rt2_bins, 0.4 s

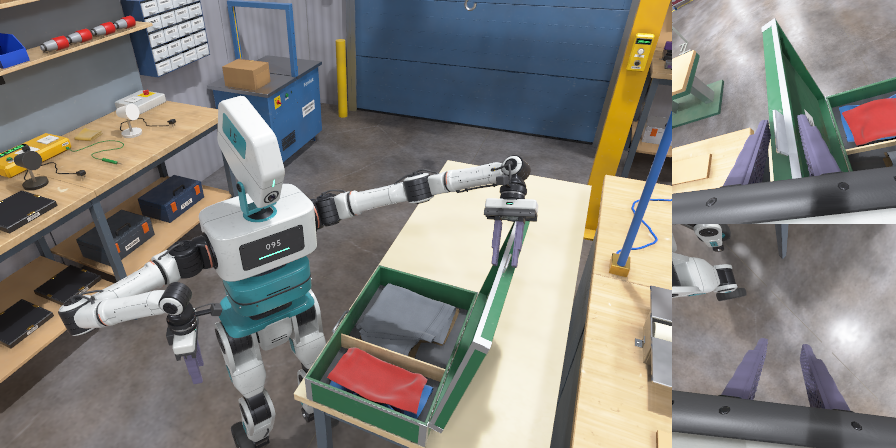R 331 -320 267, 0 0 -100, 94 -34 0, 45. L 609 460 485, 52 -55 -66, -83 -52 -21, 38. Base. Camera 1282 -394 1319, -72 39 -57, 50 87 -4

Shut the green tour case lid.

0 128 128 128 128 128 128 165 126 126 129 127 130 128 186 128 128 128
